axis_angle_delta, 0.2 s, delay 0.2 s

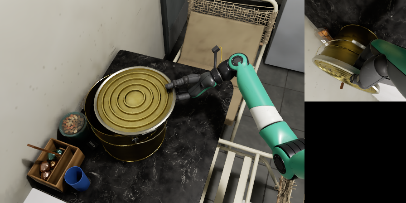R 656 -318 246, 79 57 25, 20 14 -97, 4, tips 21 45 153, 28 69 154, 6 69 154. Camera 401 253 1089, 29 -49 -83, -92 -38 -10

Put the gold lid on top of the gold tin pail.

position: -0.2 -0.1 0.0; gripper: 0.5; thumb: 0.0 -0.1 0.0; index: 0.0 0.2 0.0; middle: 0.0 0.2 0.0
